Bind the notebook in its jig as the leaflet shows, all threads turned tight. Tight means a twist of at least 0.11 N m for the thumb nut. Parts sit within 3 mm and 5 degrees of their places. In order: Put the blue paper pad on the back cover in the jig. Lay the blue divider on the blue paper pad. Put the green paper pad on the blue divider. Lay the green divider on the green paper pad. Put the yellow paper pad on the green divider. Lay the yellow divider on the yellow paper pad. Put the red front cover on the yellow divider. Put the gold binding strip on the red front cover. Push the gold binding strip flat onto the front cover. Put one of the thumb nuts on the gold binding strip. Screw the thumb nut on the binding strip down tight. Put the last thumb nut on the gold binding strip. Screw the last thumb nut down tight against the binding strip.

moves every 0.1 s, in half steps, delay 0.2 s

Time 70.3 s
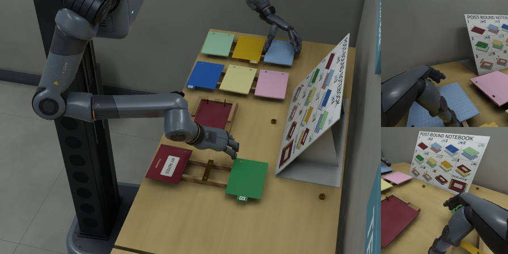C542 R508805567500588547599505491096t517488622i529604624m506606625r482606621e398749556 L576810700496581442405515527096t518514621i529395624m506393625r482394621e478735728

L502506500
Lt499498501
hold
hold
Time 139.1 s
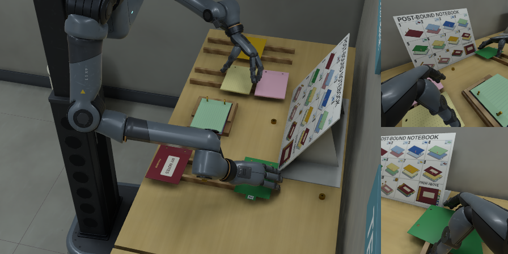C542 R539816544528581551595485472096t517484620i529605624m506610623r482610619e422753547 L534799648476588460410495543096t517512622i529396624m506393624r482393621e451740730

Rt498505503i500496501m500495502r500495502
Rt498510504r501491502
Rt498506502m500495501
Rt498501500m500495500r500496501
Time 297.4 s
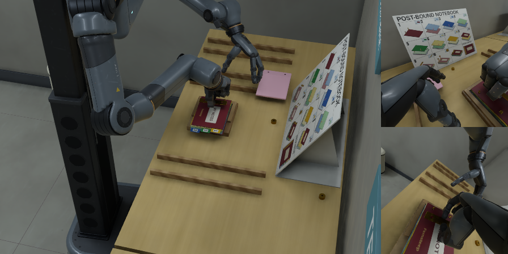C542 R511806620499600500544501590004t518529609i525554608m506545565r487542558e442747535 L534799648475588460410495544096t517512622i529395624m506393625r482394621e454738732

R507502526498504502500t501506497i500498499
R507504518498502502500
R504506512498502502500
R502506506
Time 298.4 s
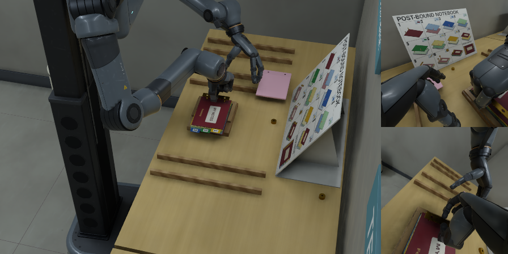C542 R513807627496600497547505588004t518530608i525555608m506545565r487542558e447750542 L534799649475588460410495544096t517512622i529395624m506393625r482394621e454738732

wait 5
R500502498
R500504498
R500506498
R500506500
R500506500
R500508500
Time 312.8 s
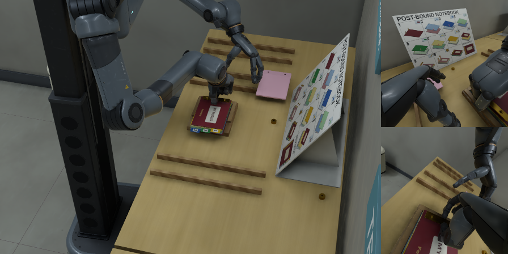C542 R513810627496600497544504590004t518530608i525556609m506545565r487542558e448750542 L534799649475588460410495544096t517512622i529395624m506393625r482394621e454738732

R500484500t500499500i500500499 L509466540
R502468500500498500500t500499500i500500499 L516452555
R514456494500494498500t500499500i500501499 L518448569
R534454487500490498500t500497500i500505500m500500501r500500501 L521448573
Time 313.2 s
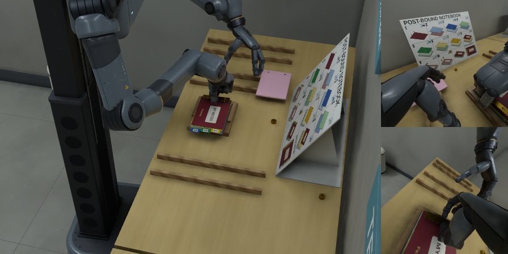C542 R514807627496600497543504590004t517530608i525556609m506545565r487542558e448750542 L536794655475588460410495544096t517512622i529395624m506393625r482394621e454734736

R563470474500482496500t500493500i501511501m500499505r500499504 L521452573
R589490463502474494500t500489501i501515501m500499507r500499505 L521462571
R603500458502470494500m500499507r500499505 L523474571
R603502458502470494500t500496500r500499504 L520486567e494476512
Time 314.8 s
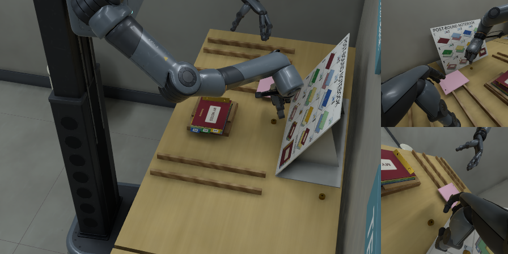C542 R561807608509600501498499600022t517519608i526573609m506544575r487540566e485731550 L544781685476588459410495543096t517512622i529395624m506393625r482394621e454715749

hold
hold
R500506500e500508502 L500506500e502506500
R500520500e500522502 L500520500e502520500
R500532500e500532500 L500530500e500530500
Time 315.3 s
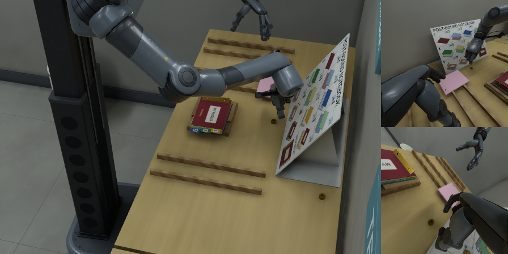C542 R561807608509600501498500600022t517519608i526573609m506544575r487540566e485732550 L544781685476588459410495543096t517512622i529395624m506393625r482394621e454716749

R500530500e500530500 L500528500e500530500
R500516500e500516500 L500516500e500518502
hold
hold
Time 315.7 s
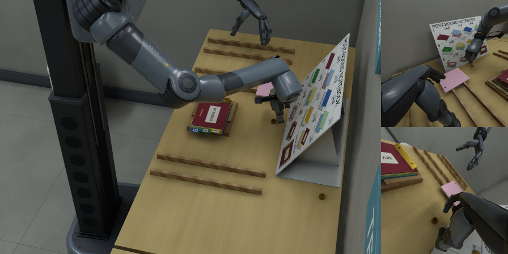C542 R561813609509600501498499600022t517519608i526573609m506544575r487540566e485737550 L544786685475588459410495543096t517512622i529395624m506393625r482394621e454721749

hold
hold
hold
hold
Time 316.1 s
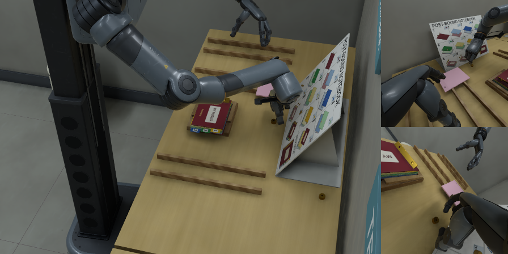C542 R561813608509600501498499600022t517519608i526573609m506544575r487540566e485737550 L544787685476588459410495543096t517512622i529395624m506393625r482394621e454721749

hold
hold
hold
hold
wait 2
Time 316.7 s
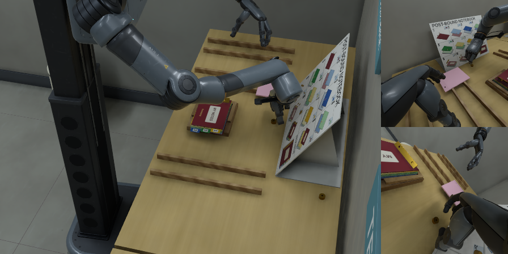C542 R561813609509600501498499600022t517519608i526573609m506544575r487540566e485737550 L544787685475588459410495543096t517512622i529395624m506393625r482394621e454721749

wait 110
L490500486502500500500
L477502473504502500500
L460506451504502500500
L448508434506502500500
L439508426508502498500
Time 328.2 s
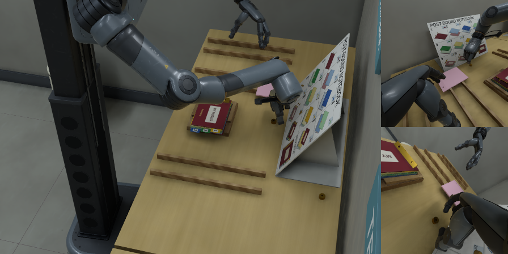C542 R561813609509600501498500600022t517519608i526573609m506544575r487540566e485737550 L542787682475589461410494544096t517512622i529395624m506393625r482394621e453721749

L437508424508502498500
L437508422506502498500
L439508422506502498500
L439508422506502500500
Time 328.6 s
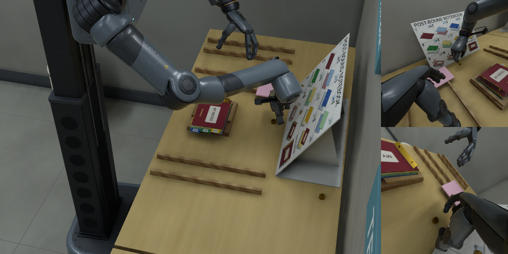C542 R561813608509600501498500600022t517519608i526573609m506544575r487540566e485737550 L527790665476591467411493545096t517512622i529395624m506393625r482394621e446728745

L437508422508502500500
L439508424508502498500
L439508424506502498500
L441510426506502498500
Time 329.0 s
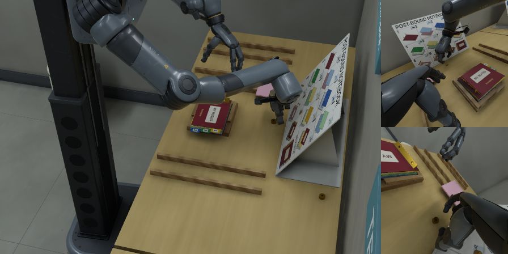C542 R561813609509600501498500600022t517519608i526573609m506544575r487540566e485737550 L515792650476593471411491545096t517512622i529395624m506393625r482394621e442737739

L446510432506502498500
L460512447504502500500
L473514463502502500500
L479516471
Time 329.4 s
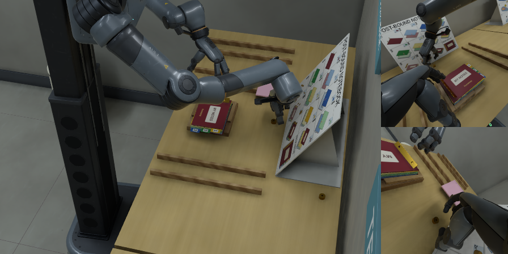C542 R561813608509600501498500600022t517519608i526573609m506544575r487540566e485737550 L502794634477594476412490546096t517512622i529395624m506393625r482394621e436747728

L481516473
L483516475
L485514479
L494508488
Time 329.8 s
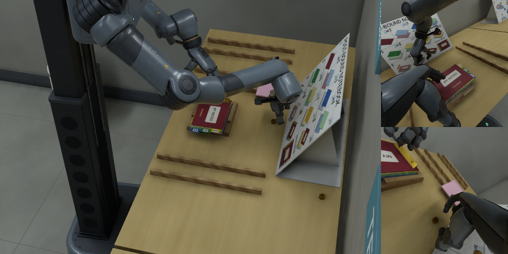C542 R561813609509600501498500600022t517519608i526573609m506544575r487540566e485737550 L497798626477595477412490546096t517512622i529395624m506393625r482394621e433751721

L498502496
hold
hold
hold
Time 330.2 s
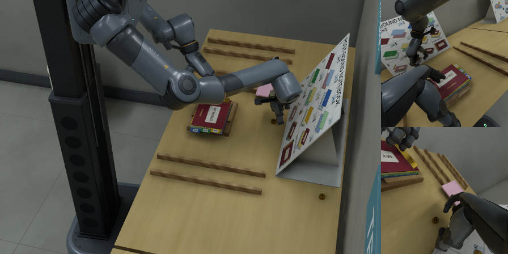C542 R561813608509600501498499600022t517519608i526573609m506544575r487540566e485737550 L495799623477595477412490546096t517512622i529395624m506393625r482394621e433752719

hold
hold
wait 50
L500506502
L502510504
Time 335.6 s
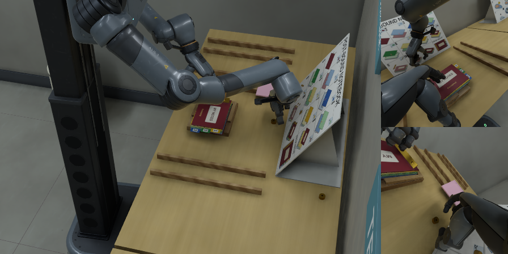C542 R561813608509600501498499600022t517519608i526573609m506544575r487540566e485737550 L495799623477595477412490546096t517512622i529395624m506393625r482394621e433752719

L502512504
L502510504
L502506504
L502504504
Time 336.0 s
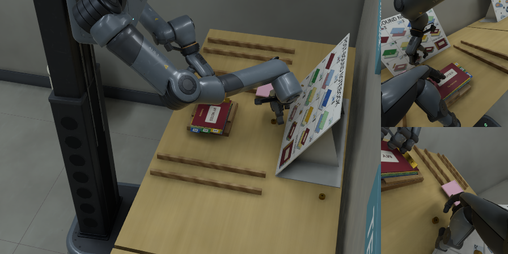C542 R561813608509600501498499600022t517519608i526573609m506544575r487540566e485737550 L496801624477595477412490546096t517512622i529395624m506393625r482394621e433752720

L500502504
L500500506
L502500506
L502500506
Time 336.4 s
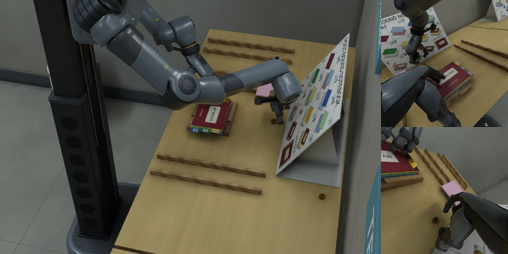C542 R561813608509600501498499600022t517519608i526573609m506544575r487540566e485737550 L496802625477595477412490546096t517512622i529395624m506393625r482394621e433751721

L502500504
L502500504
hold
hold
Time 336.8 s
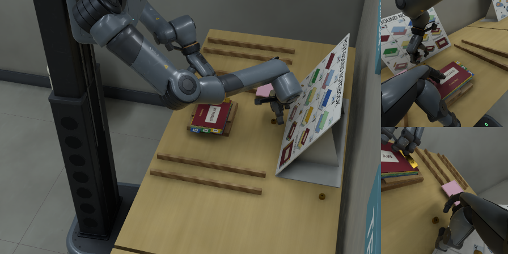C542 R561813608509600501498499600022t517519608i526573609m506544575r487540566e485737550 L496802626477595477412490547096t517512622i529395624m506393625r482394621e433751721

hold
hold
hold
Lr500500501
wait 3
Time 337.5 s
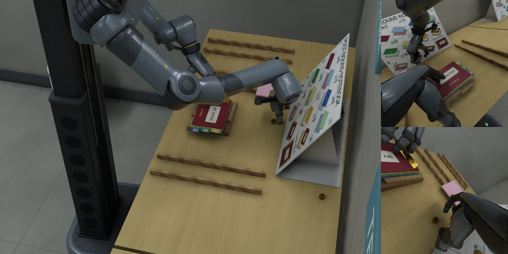C542 R561813608509600501498499600022t517519608i526573609m506544575r487540566e485737550 L496802626477595477412490547096t517512622i529395624m506393625r482394621e433751722

hold
Lr500499499
hold
hold
hold
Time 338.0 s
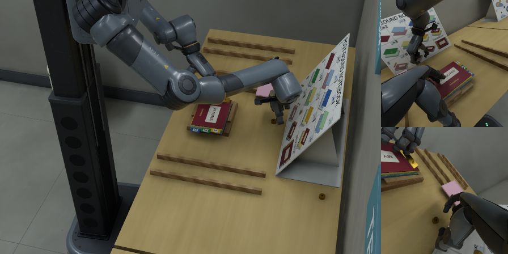C542 R561813608509600501498499600022t517519608i526573609m506544575r487540566e485737550 L496802626477595477412490547096t517512622i529395624m506393625r482394621e433751722

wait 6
Lr500501500
hold
hold
hold
hold
hold
Lr500500501
hold
hold
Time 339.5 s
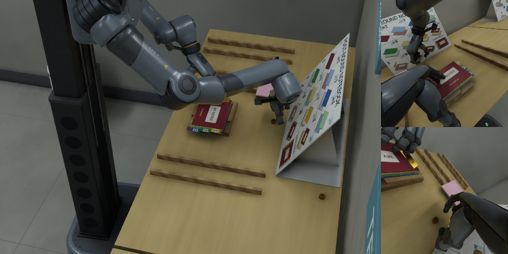C542 R561813608509600501498499600022t517519608i526573609m506544575r487540566e485737550 L496802626477595477412490547096t517512622i529395624m506393625r482394621e433751722

hold
Lr500500499
hold
hold
hold
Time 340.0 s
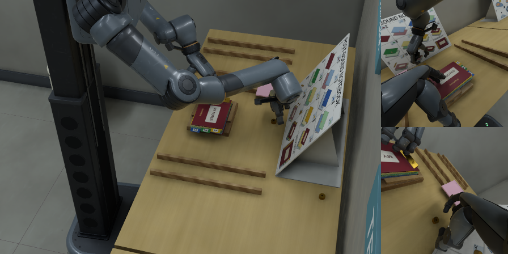C542 R561813608509600501498499600022t517519608i526573609m506544575r487540566e485737550 L496802626477595477412490547096t517512622i529395624m506393625r482394622e433751722

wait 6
Lr500500501
hold
hold
hold
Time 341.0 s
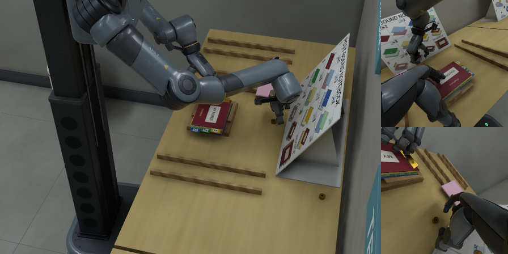C542 R561813608509600501498499600022t517519608i526573609m506544575r487540566e485737550 L496802626477595477412490547096t517512622i529395624m506393625r482394621e433751722

hold
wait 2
Lr500500499
hold
hold
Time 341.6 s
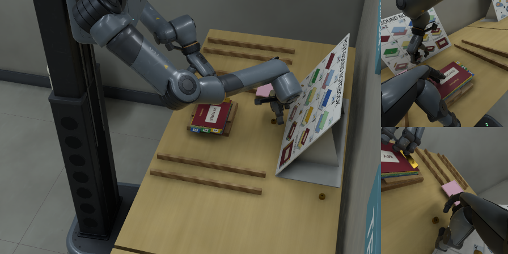C542 R561813608509600501498499600022t517519608i526573609m506544575r487540566e485737550 L496802626477595477412490547096t517512622i529395624m506393625r482394621e433751722

hold
hold
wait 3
Lr500501501
hold
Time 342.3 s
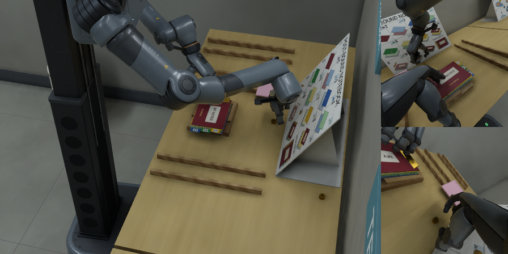C542 R561813608509600501498499600022t517519608i526573609m506544575r487540566e485737550 L496802626477595477412490547096t517512622i529395624m506393625r482393621e433751722

hold
hold
hold
hold
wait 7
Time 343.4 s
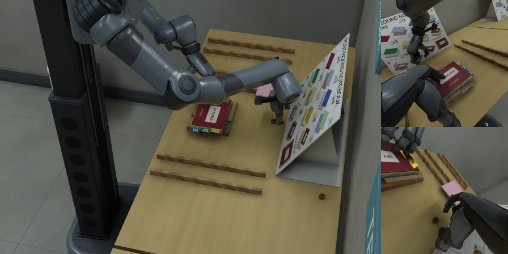C542 R561813608509600501498499600022t517519608i526573609m506544575r487540566e485737550 L496802626477595477412490547096t517512622i529395624m506393625r482394621e433751722

hold
Lr500500499
L500500502
L500498504
hold
L502498506
Lr500501501
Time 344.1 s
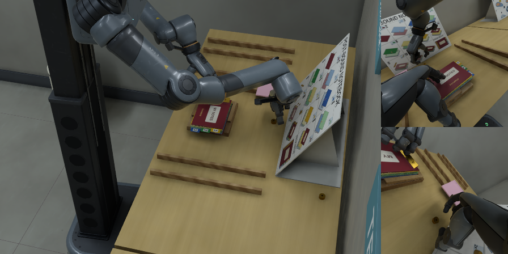C542 R561813608509600501498499600022t517519608i526573609m506544575r487540566e485737550 L496802626477595477412490547096t517512622i529395624m506393625r482393620e433750722

L500502504
L500500502r500500501
hold
hold
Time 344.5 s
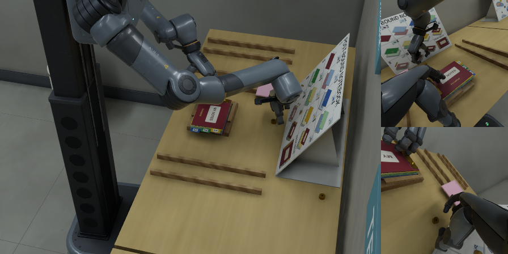C542 R561813609509600501498500600022t517519608i526573609m506544575r487540566e485737550 L497802627477595477412490547096t517512622i529395624m506393625r482394621e433750722

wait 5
Lr500501499
hold
hold
hold
Lr500499501
hold
hold
hold
hold
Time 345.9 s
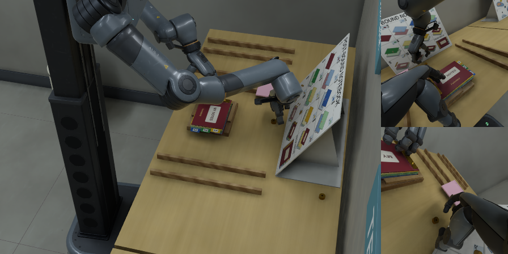C542 R561813608509600501498499600022t517519608i526573609m506544575r487540566e485737550 L497801627477595477412490546096t517512622i529395624m506393625r482394621e433750722

Lr500501500
hold
hold
hold
hold
hold
hold
hold
hold
hold
hold
Lr500501499
hold
hold
Lr500499500
Lr500499501
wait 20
Lr500501500
